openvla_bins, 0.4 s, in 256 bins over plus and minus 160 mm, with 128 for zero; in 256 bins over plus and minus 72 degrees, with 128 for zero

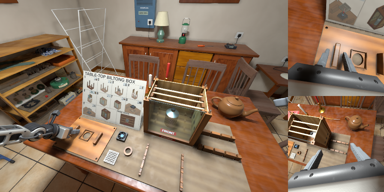R 414 13 296, -7 25 97, 99 -9 10, 90. L -409 200 641, 18 27 95, 95 20 -23, 42. Base. Camera 609, 0 -76 -65

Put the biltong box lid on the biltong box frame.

128 128 129 128 129 129 208 128 129 128 128 128 128 5 128 128 128
